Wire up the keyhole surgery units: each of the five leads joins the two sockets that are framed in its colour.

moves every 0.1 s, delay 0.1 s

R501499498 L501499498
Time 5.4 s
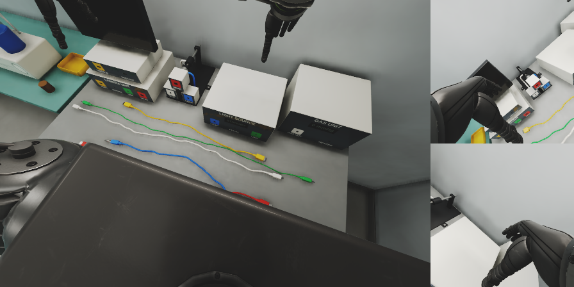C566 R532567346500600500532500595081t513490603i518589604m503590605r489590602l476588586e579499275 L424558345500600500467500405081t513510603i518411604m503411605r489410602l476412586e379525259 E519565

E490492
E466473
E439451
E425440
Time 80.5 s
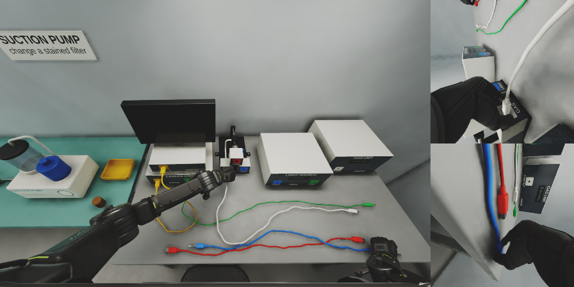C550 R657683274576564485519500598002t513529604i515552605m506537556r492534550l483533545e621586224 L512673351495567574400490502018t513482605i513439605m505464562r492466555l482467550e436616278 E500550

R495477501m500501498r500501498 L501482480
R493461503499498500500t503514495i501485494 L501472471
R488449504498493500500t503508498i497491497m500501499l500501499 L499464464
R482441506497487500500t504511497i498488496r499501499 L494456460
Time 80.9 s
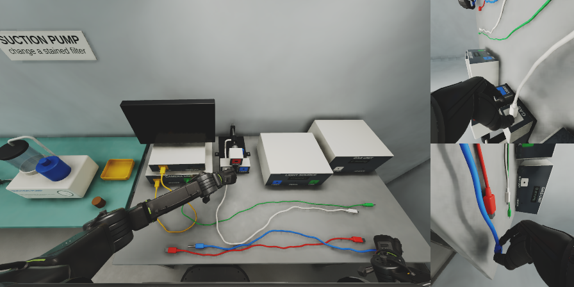C550 R656675274575564486518501598003t512529604i516552605m506537553r492534548l482534544e623580225 L512667344495567574400490502018t513482605i513439605m505464562r492466556l482467550e432617275 E500550

R474444509496482500500t503514495i500486495 L482458461501498499500
R466452513494478500500t502517494i502484494l500501499 L466465464501496499500
R460465516494477500500t502519493i503483493r500501499e500457543 L451476469500493499500e471498480
R457477517494476500500t502520492i504480492e498474523 L441484473500490499500e453493465
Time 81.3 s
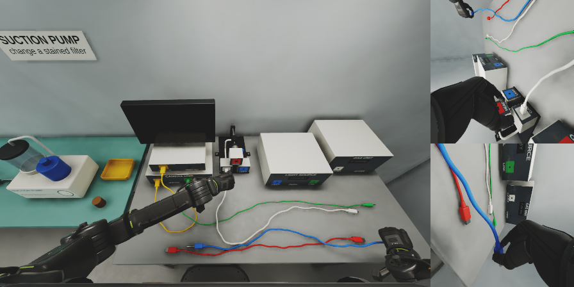C550 R648658278577564498498505600004t514528604i513552605m506538553r491535547l482535543e629557241 L506654332493567574400491499018t513482605i513439605m505464562r492466556l482467550e422618268 E500550

R457487516494476499500t502521491i504479491 L436489476501488499500
R458494516494476499500 L434491477502487498500
R459497516495476498500 L434493478502486498500
R459499516495476499500 L434494479501484498500
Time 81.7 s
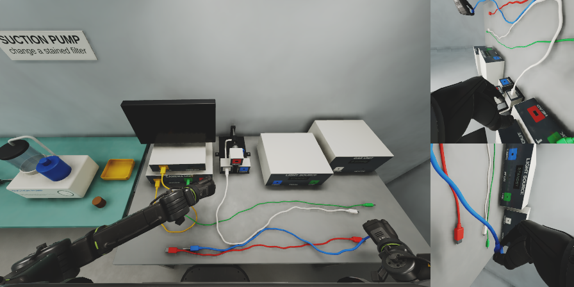C550 R634654284576564514472512595003t513529604i513551605m506538553r492536547l482535542e629551247 L487650324485566573401493487018t513482605i513439605m505464562r492466556l482467550e407615256 E500550

R460499516495476498500 L434494479501484499500
R461500516495476498500 L434494479501483499500
R462500515495476497500 L434493479502483499500
R462499515496476497500 L434494479502483499500
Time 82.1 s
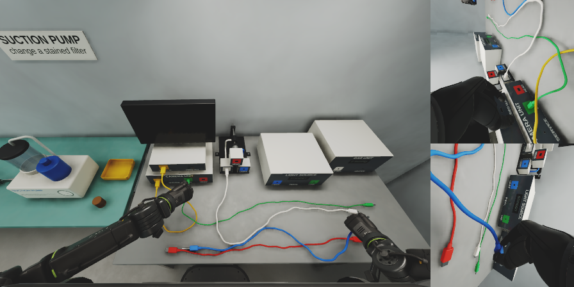C550 R621654290571563530448519583003t513529604i513551605m506538553r492536547l482535542e629551246 L465648318474566570405495469018t513482605i513439605m505464562r492466556l482467550e395609242 E500550

R462499515496476497500 L433494479502483499500
R462499515496476497500 L433494479502483499500
R463500516496476496500 L433494479502484499500
R462500516496476496500 L433494479502485500500
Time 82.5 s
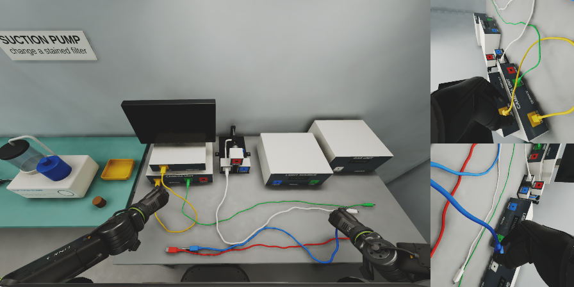C550 R609654296564562545429525566003t513529604i513551605m506538553r492536547l482535542e629553245 L444646311463566565412498452018t513482605i513439605m505464562r492466556l482467550e385597229 E500550

R462501516497476496500 L436494480502486500500e476447481
R461502516497476496500 L439494481502488500500e480447487
R461504517497476496500 L445495483502490500500
R460508518498476495500 L452495485501492500500
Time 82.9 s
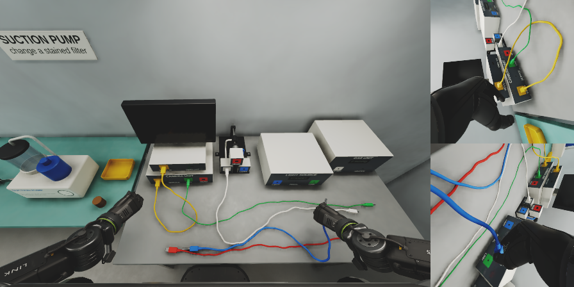C550 R597655301553561558416531544003t513529604i513551605m506538553r492536547l482535542e629559240 L424644305454565561420500440018t513482605i513439605m505464562r492466556l482467550e377580222 E500550

R458513519499476495500 L459496487e502480469
R457520520499475496500 L466497489e515501451
R457526520499476496500 L473498491e520511449
R460532520499477496500
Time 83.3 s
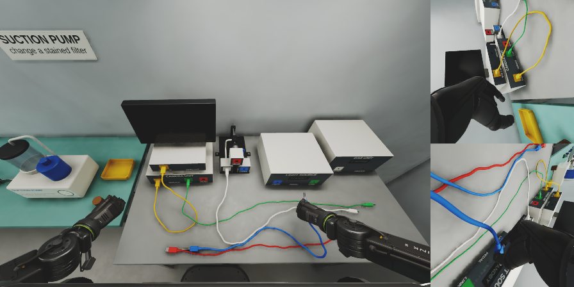C550 R583659308540560569409537520003t513529604i513551605m506538553r492536547l482535542e627573234 L411643301451565558423500436018t513482605i513439605m505464562r492466556l482467550e376571214 E500550

R465533522500481496500 L492499497501499501500
R474532524500485497500 L497500499
R483527524
R491522522500495499500
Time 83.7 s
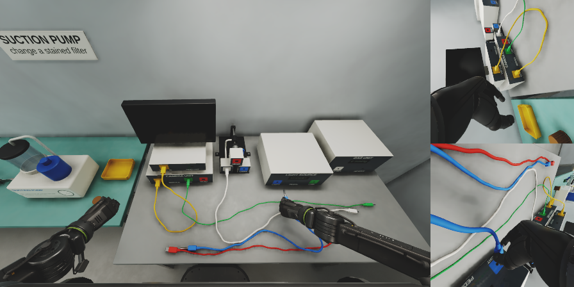C550 R572670315527559576409541501003t513529604i513551605m506538553r492536547l482535542e622587240 L408643300450564558424500435018t513482605i513439605m505464562r492466556l482467550e380574205 E500550

R496515516
hold
hold
R500500500t502514495i502486495
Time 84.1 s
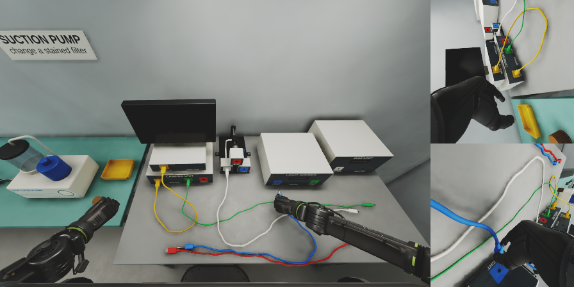C550 R571675320525559577409542498003t513529604i513551605m506538553r492536547l482535542e618592245 L408643300450564558424500435018t513482605i513439605m505464562r492466556l482467550e380574205 E500550

Rt502509497i501491497
hold
hold
hold
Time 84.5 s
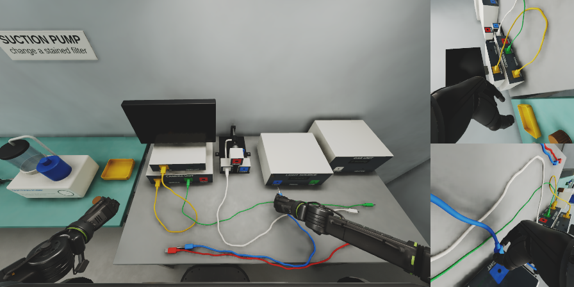C550 R571675321525559577409542498004t513528604i513552605m506538553r492536547l482535542e618592245 L408643300450564558424500435018t513482605i513439605m505464562r492466556l482467550e380574205 E500550

R501500499 L501499499
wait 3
R501498505494501500500
R502497510488502499500
R503496513486503498500
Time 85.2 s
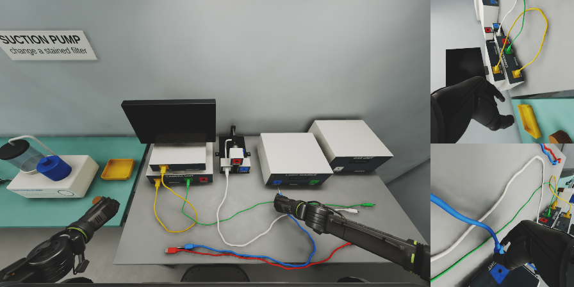C550 R571675321526561575409541498004t513528604i513552605m506538553r492536547l482535542e618592246 L408642300450564558424500435018t513482605i513439605m505464562r492466556l482467550e380574205 E500550

R503497513487502498500t501512496i502488496
Rt501514495i502486495
R500498504t501509497i502490497
hold
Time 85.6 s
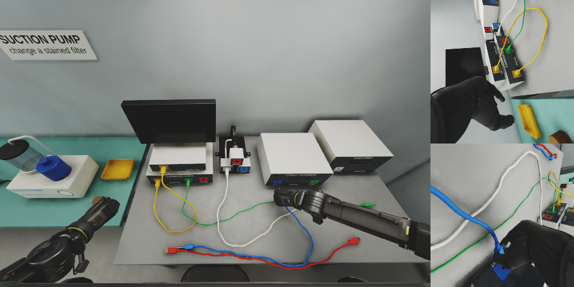C550 R572675324529569566410543494004t513528604i513552605m506538553r492536547l482535542e619587255 L408643300450564558424500435018t513482605i513439605m505464562r492466556l482467550e380574205 E500550

hold
Rt501510497i501491497
hold
R500500500499500501500
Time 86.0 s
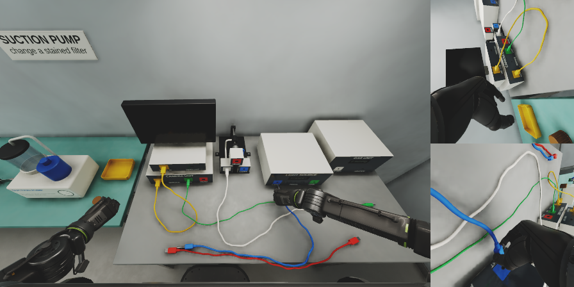C550 R572674325529570566410543494004t513528604i513552605m506538553r492536547l482535542e619587257 L408643300450564558424500435018t513482605i513439605m505464562r492466556l482467550e380574205 E500550

R500500502498500502500
R500500503498500503500
R500499505
R499499504
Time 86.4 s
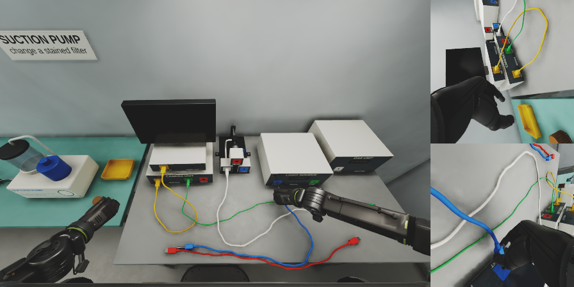C550 R571675326527571565409541493004t513528604i513552605m506538553r492536547l482535542e619586258 L408643300450564558424500435018t513482605i513439605m505464562r492466556l482467550e380574205 E500550

R499499505
R500500504
R500500504
R500499504
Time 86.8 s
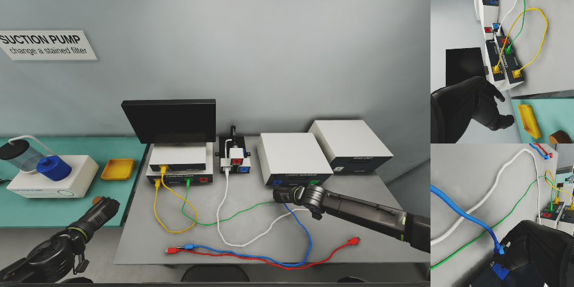C550 R571675327527572564409540493004t513528604i513552605m506538553r492536547l482535542e618586259 L408643300450564558424500435018t513482605i513439605m505464562r492466556l482467550e380574205 E500550

R500499504
R500499504
hold
hold
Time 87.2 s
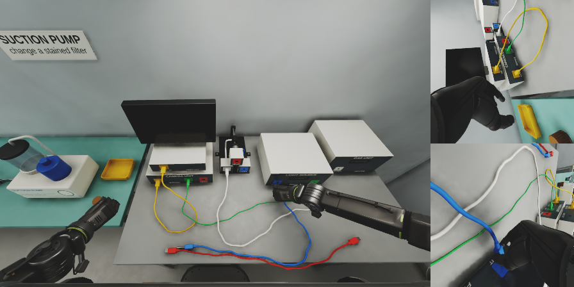C550 R571675329527572564409540493004t513528604i513552605m506538553r492536547l482535542e618586260 L408643300450564558424500435018t513482605i513439605m505464562r492466556l482467550e380574205 E500550

hold
R500500503503500500500t501512496i502489496
R500500506506500500500t501515495i502486495
R500501509508500500500
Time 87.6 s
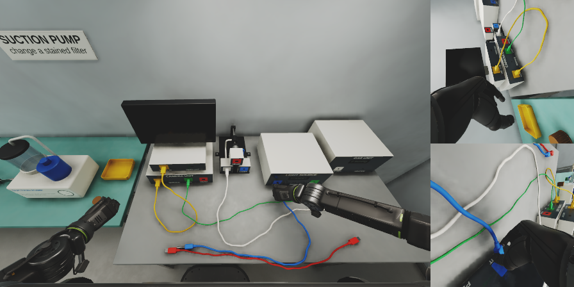C550 R571675330527571565409540494004t514528604i513552605m506538553r492536547l482535542e618586260 L408643300450564558424500435018t513482605i513439605m505464562r492466556l482467550e380574205 E500550

R500501511509500500500t500517494i502484494
R501500513510500500500t500520492i503481492
R501500513509500500500t501523491i504478491
R502499513507500500500t501525489i505475489
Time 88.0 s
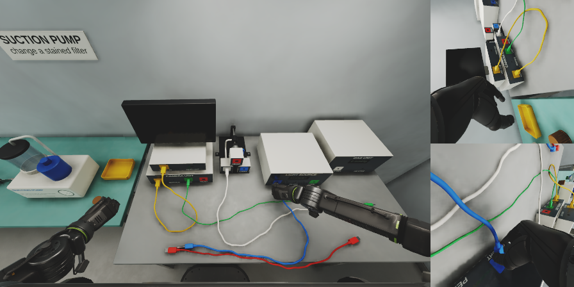C550 R571675333526564572409540497003t514529604i513551605m506538553r492536547l482535542e617590259 L408642300450564558424500435018t513482605i513439605m505464562r492466556l482467550e380574206 E500550

R503499514t501528486i506473486
R503498515503500500500t500530484i506470483
R503498516t501529485i506469483
R503498514
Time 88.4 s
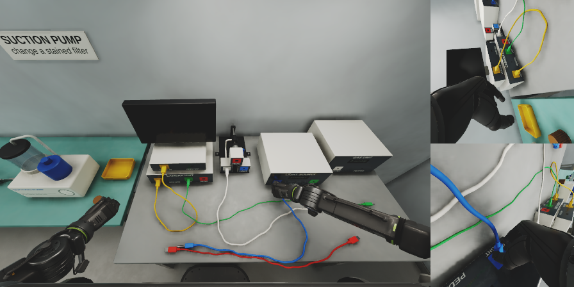C550 R571674336526561575408540499002t516530603i513552605m506538553r492536547l482535542e616592258 L408642300450564558424500435018t513482605i513439605m505464562r492466556l482467550e380574206 E500550

R503498511
R504499510
R503499512 L501500501
R503500512
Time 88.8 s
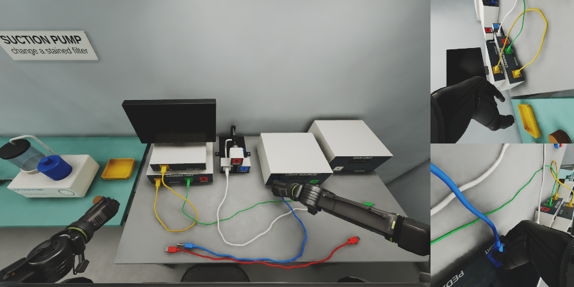C550 R571674337526561575408540499002t517531603i514553605m506538553r492536547l482535542e616591260 L408642300450564558424500435018t513482605i513439605m505464562r492466556l482467550e380574206 E500550

R503500512
R503501512
hold
R503501511
hold
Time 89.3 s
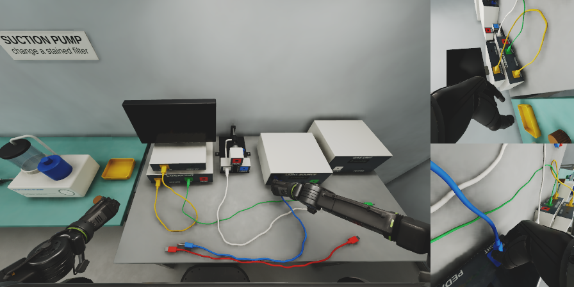C550 R571674338526561575408540499002t519531603i514552605m506538553r492536547l482535542e616591261 L408642300450564559424500435018t513482605i513439605m505464562r492466556l482467550e380574207 E500550

hold
R502500505
R502500501
R501500498
R501500497
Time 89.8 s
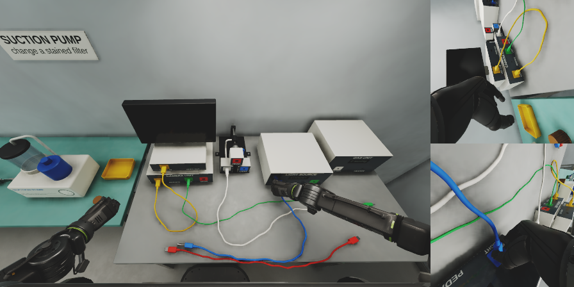C550 R571674337526561575409540499002t518531603i514552605m506538553r492536547l482535542e616592259 L408642300450564558424500435018t513482605i513439605m505464562r492466556l482467550e380574206 E500550

R501500497
Rt500522490i504475489
R501499499t500508497i501491497
R501499500t501500500i500501500
